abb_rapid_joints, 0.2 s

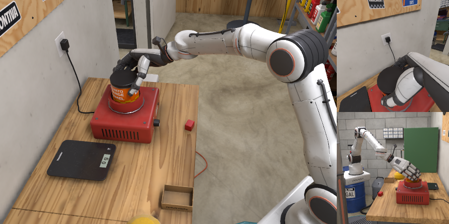R joints 94 33 83 -101 -44 161, 200 -762 1089, 71 -6 -70, -8 -100 1, 110, tips 21 1 177, 30 131 178, 5 134 178, -18 131 173, -39 130 153. Torso joints 538. Camera 588 4 1705, -46 -58 -68, -78 62 1
MoveAbsJ [94.3,33.2,82.8,-101.0,-43.9,160.6], vmax, fine, tool0;
g_MoveTo 110.2;
Set_thumb [21.3,1.1,176.7];
Set_index [29.5,130.9,178.1];
Set_middle [4.9,134.4,178.2];
Set_ring [-18.3,130.5,173.1];
Set_little [-39.2,130.3,153.4];
Set_torso [538.0];

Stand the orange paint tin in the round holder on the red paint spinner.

MoveAbsJ [94.5,32.7,82.3,-102.1,-44.7,162.3], vmax, fine, tool0;
g_MoveTo 136.3;
Set_thumb [21.3,-12.7,176.2];
Set_index [29.5,143.0,178.6];
Set_middle [5.9,148.1,178.1];
Set_ring [-18.3,145.3,173.0];
Set_little [-39.3,144.5,147.4];
